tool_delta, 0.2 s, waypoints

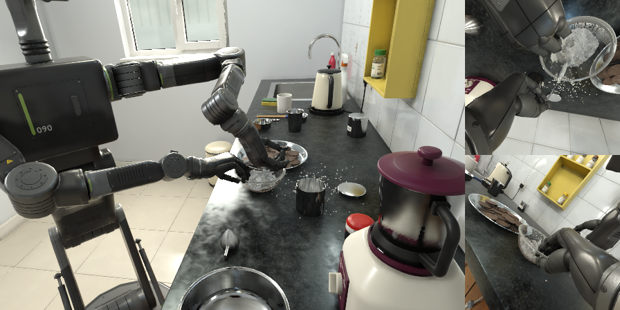R -11 451 793, 53 82 24, 74 -58 34, 0, tips 17 41 124, 23 54 125, 4 57 125, -13 63 121, -27 52 108. L 113 353 757, 89 27 37, 9 -89 44, 0, tips 18 -41 124, 19 -54 121, 3 -48 117, -12 -73 122, -28 -75 109. Camera 1410, -3 42 91, 100 6 0

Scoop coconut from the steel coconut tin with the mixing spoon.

R500500500500500500501t501520492i497485493m500496498r500498499l500500500 L500500500500500500500t500477490i501511495m501506495r500500500l500499500
